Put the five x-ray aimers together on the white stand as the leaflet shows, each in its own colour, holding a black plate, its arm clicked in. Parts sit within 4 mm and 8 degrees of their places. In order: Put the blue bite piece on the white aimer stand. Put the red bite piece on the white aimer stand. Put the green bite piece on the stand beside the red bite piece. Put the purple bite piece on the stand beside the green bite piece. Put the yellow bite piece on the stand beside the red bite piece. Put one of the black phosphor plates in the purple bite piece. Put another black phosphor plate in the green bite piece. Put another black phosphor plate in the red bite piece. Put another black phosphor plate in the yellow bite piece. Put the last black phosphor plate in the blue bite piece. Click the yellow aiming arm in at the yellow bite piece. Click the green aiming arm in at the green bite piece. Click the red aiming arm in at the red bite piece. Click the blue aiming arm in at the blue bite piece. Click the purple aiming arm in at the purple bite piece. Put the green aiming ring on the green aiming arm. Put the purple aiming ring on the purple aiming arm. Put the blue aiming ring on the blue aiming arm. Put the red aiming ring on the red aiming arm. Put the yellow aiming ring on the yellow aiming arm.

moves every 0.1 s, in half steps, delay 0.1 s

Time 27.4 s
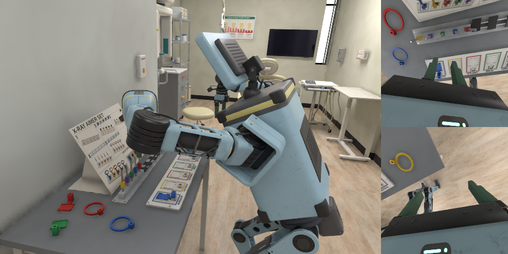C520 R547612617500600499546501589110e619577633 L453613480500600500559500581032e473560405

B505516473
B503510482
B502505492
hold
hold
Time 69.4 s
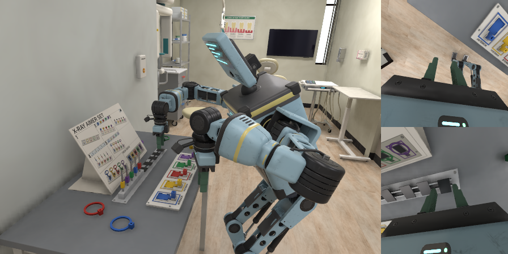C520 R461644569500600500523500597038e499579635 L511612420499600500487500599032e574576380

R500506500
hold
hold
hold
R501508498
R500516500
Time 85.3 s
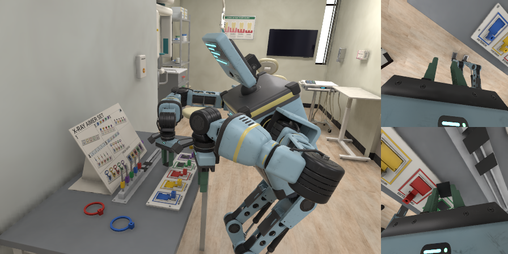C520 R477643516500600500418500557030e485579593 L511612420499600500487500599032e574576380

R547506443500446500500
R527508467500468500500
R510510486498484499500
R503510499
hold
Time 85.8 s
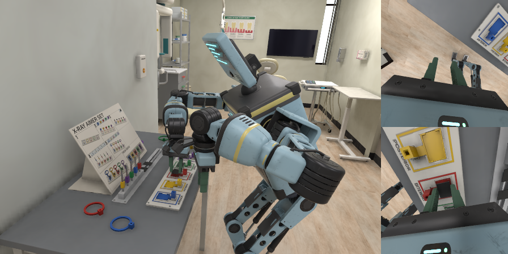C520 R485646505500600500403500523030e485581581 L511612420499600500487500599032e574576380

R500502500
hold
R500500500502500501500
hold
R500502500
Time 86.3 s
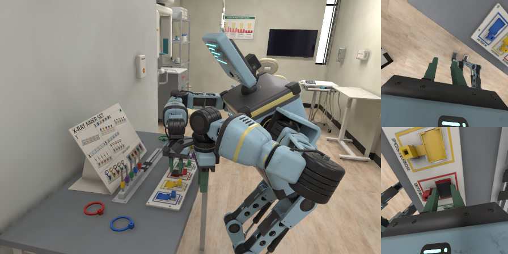C520 R485646505500600500403500523030e485581581 L511612420499600500487500599032e574576380

R500506500
R500508500
R500508500
hold
R500502500
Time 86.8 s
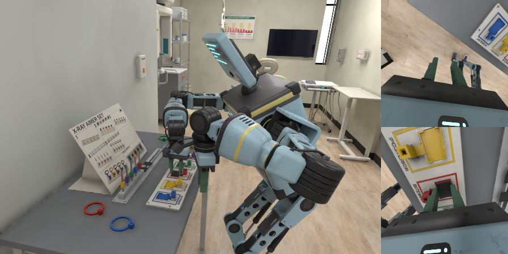C520 R485648505500600500403500523030e485582581 L511612420499600500487500599032e574576380

hold
hold
R500500500500500500510
R500500500500500500507
hold
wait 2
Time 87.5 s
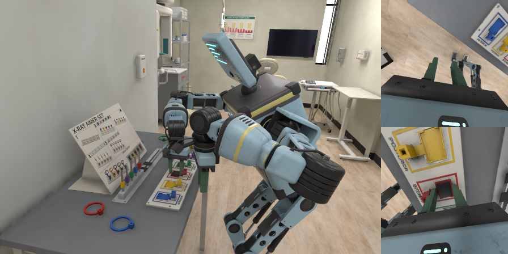C520 R485648505500600500403500523037e485582581 L511612420499600500487500599032e574576380

hold
R501494503
R503490503500500500463
hold
hold
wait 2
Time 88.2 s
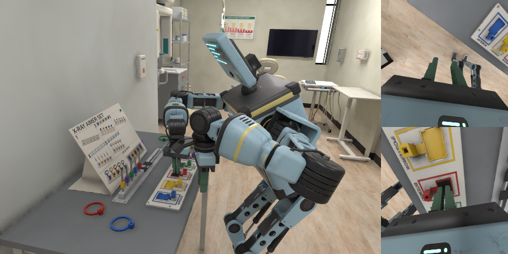C520 R486646506500600500403500523000e485582581 L511612420499600500487500599032e574576380

hold
hold
R500504500
R500508500
R500508500
hold
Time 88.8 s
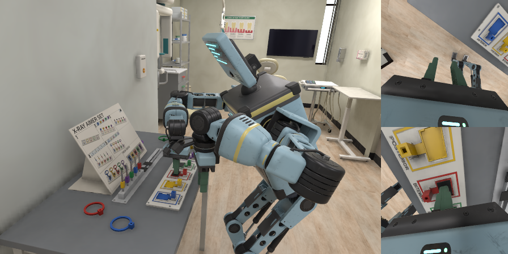C520 R486647506500600500403500523000e485582581 L511612420499600500487500599032e574576380

R497504501
R496504501
hold
R497504501
R497500501
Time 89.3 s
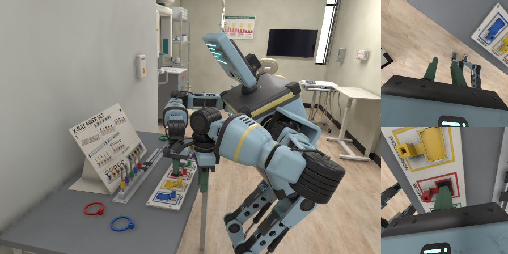C520 R485647506500600500403500523000e485582581 L511612420499600500487500599032e574576380

R497494501500500500537
hold
R502496501
R503498499
hold
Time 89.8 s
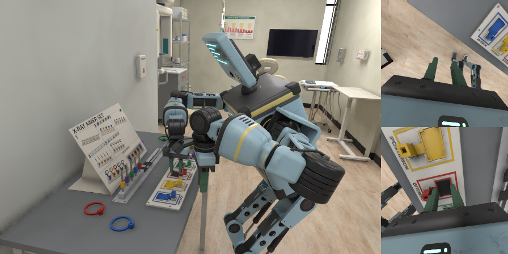C520 R485647506500600500403500523036e485582582 L511612420499600500487500599032e574576380

hold
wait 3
R499482504500502500500 L490504518500496500500
R498462512500508500500 L477508539500490500500
R495446544500518500500e501462544 L464512568500482500500
R492442579500526500500 L451516592500474500500
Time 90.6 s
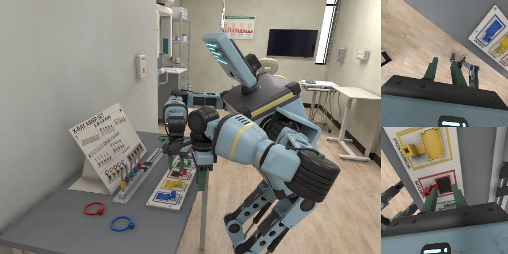C520 R485641508500600500404500527037e485577586 L508613426499600500482500598032e565574382

R490446601500530500500 L447520603500468500500e398468540
R490454612501532498500 L447520605500464500519
R494460615501534498500 L447518605502462501500
R495466618500538500500e536482614 L445520604502462501500
R497470618502542501500e545482610 L443520604502464501500
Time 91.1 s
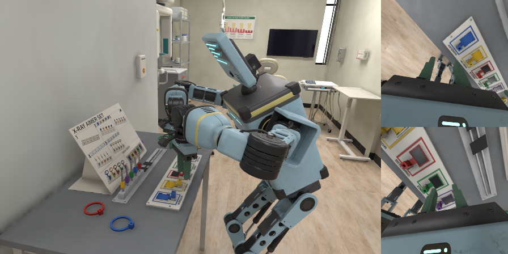C520 R483628534500600500414500552037e489572610 L494617451500600499455501589051e542568392

R501474620503544499500e554490609 L443518602501464503500
R503476620501546498500e564498606 L441520601499464502500e420490584
R505478621501548498500e571502602 L440522601500464500500e425492592
R505478619500548500500 L436520599502466501500
R508478617502548501500 L433522594502466501500
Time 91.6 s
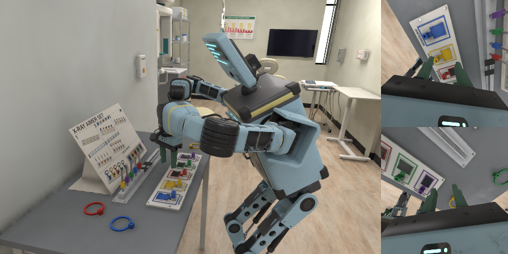C520 R483621567500600500444500583037e505570640 L478623479500600499427501568051e518565415

R506476617502544501500 L432526592502466501500
R501474618500536500500 L430528591501466503500
R501474613501530498500 L427532586499468502500
R500476602501524498500 L427540580500468500500
R499482577502514501500 L436554566500468500500
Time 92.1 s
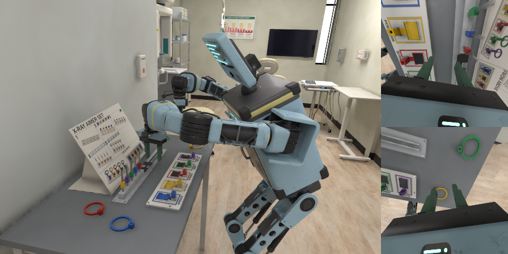C520 R485614600500600500479500598037e529575661 L459630505500600499409500541051e504570444

R498490547502508501500 L449562549501470503500
R498494520 L469554526501480503500
L488538505499492502500
R500498500 L495522496
L499508497
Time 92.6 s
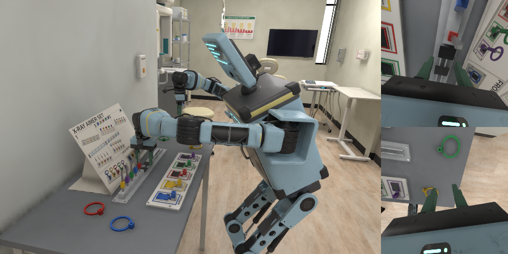C520 R485612611500600500487500599037e536577664 L447645516500600499402500521051e501581463

hold
hold
hold
hold
L496502492502500501500
L493504487
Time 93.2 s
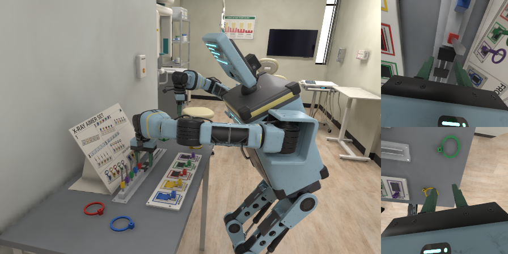C520 R485611612500600500487500599037e536577664 L447645516500600499402500521051e501581462

L495508490
L499510496
L500510500
L500508500
hold
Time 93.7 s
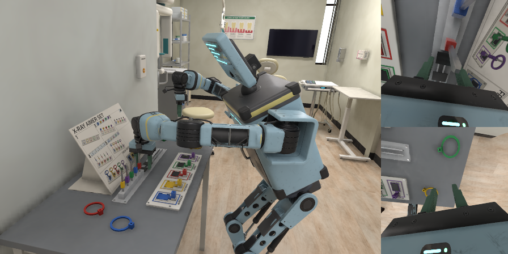C520 R485611612500600500487500599037e536577664 L446647514499600500402499521051e501582461

hold
L500500500500500500485
hold
hold
hold
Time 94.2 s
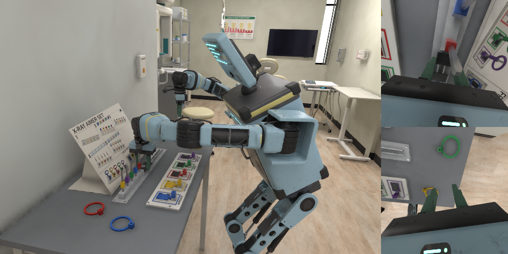C520 R485611612500600500487500599037e536577664 L446648514499600500402499521040e501582461

hold
L500500500500500500495
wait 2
L502480501500504500500
L505454497500510500500
L519428487500524500500
L537414476500544500500e510442449
L560432456500566500500e516446421
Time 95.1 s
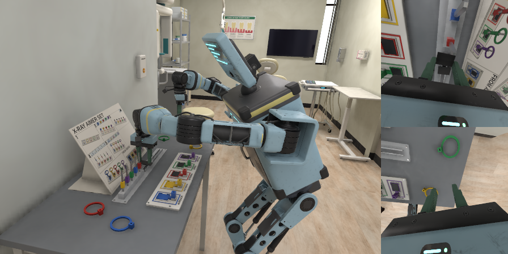C520 R485611612500600500487500599037e536577664 L449636512499600500406499534040e501577458

L577462440500580500500
L583492429500586500500
L581512422498590499500
L574528422499590497500
L567538425499590497500
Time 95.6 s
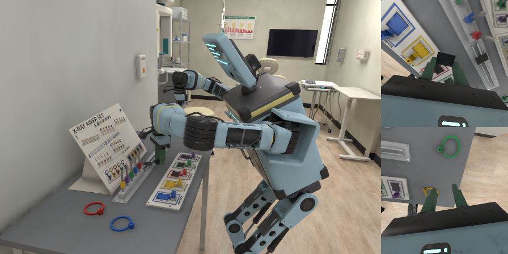C520 R485611612500600500487500599037e536577664 L470631495498600500458499591040e508570432

L556552434498584499500e538526426
L544560447500574500500e532526443
L527552468501548498500
L510538488499522497500
L501522498498508499500
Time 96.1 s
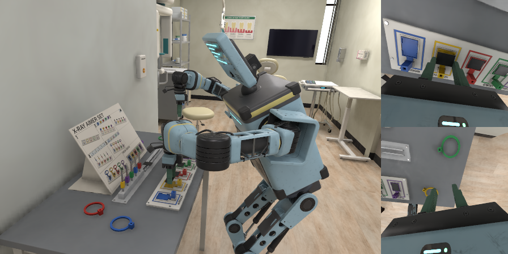C520 R485611611500600500487500599037e536577664 L482644481500600500520500598040e517577414

hold
L500502500
hold
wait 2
L501504503
L501508503
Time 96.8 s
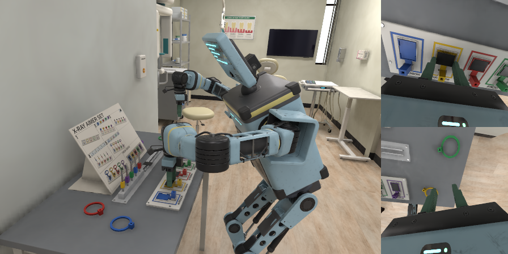C520 R485611612500600500487500599037e536577664 L482646481500600500521500598040e516578414

L502508501
hold
hold
hold
L500500500499500502510
L500500500499500502507
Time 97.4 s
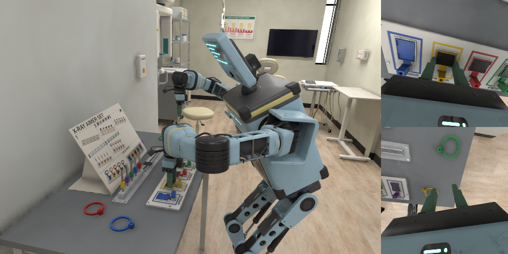C520 R485611612500600500487500599037e536577664 L483648481499600500521500598040e516579414

hold
hold
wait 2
L499490502500500500491
L496478505
L482470526
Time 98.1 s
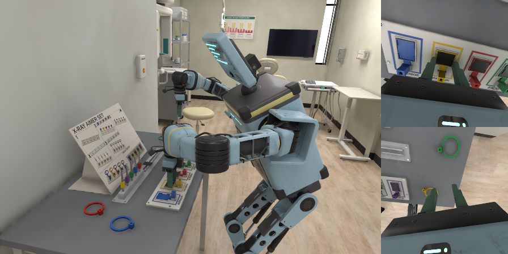C520 R485611612500600500487500599037e536577664 L483647481499600500521501598038e516579414

L463468551
L447468576499500497500
L434468591
L430480598
L429494600e464502617
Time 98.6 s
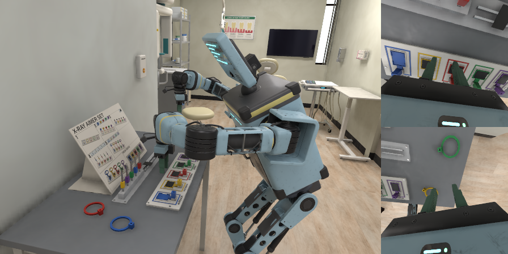C520 R485611612500600500487500599037e536577664 L471638497500600499521501598038e508576431

L429512600502498501500e474510620
L433524594
L445528575
L461524553
R501500498 L479524527
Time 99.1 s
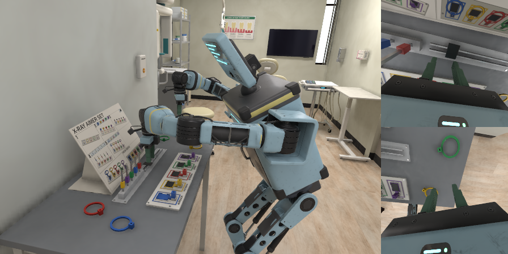C520 R485611612500600500487500599037e536577664 L452641523500600500521500598038e501581467

L491522508
L496514499
L498506499
hold
hold
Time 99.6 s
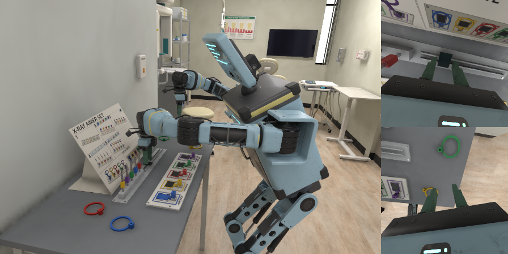C520 R485611611500600500487500599037e536577664 L450645526500600500521500598038e501583469

hold
L498508499
L497516501
L497516501
L500512500
hold
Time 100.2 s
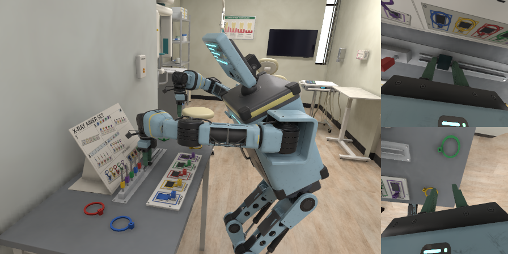C520 R485611611500600500487500599037e536577664 L449647526499600500521500598038e501584470

hold
L500504500498500499488
hold
hold
hold
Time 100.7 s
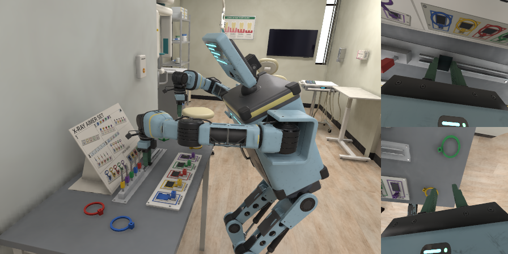C520 R485611611500600500487500599037e536577664 L449648526499600499521501598030e501585470

L502504501500502500495
hold
L502504501501500498500
hold
hold
L505488497
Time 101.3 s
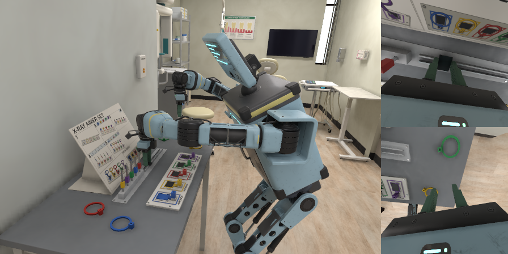C520 R485611611500600500487500599037e536577664 L449648526499600499521501598030e501585470

L508470488
L519454458
L531452426
L536460402500500500500
L538474392
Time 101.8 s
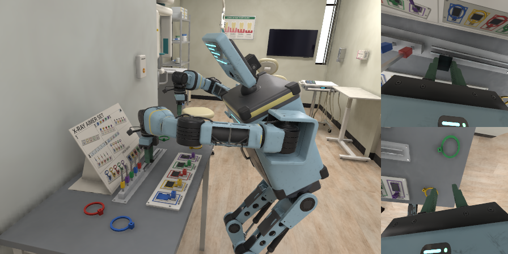C520 R485612612500600500487500599037e536577664 L453640517499600499521501598030e501579457

L535490387
L533502387e536492392
L535514385e543496396
L537520386500500500500
L538522390
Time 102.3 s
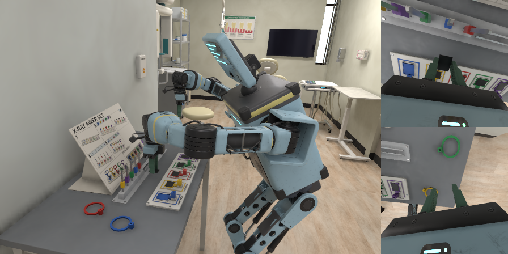C520 R485611611500600500487500599037e536577664 L465638484499600500521501598030e513576420

L543524396
L539522416498500499500
L533518439
L519516466
L508514488
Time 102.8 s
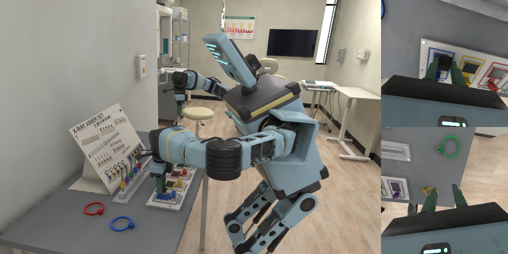C520 R485611611500600500487500599037e536577664 L475644462499600500521501598030e524579405

L501510498
hold
L500502500
hold
hold
hold
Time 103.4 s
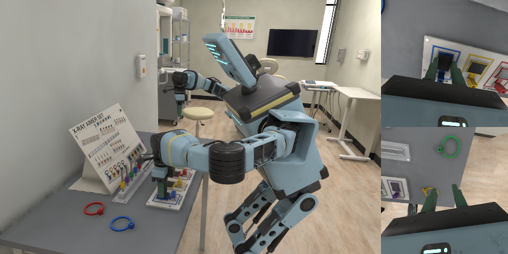C520 R485611611500600500487500599037e536577664 L476646460499600499521501598030e526580403

L500504500
L500508500e500498500
L500508500e500498500
L498504499e500498500
hold
hold
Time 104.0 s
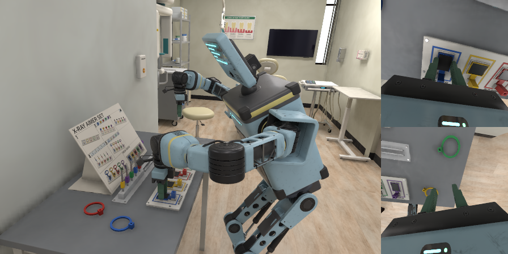C520 R485611611500600500487500599037e536577664 L476648460499600499521501598030e525580404

hold
L500500500500500500510
L500500500500500500507
hold
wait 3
L500490500500500500489
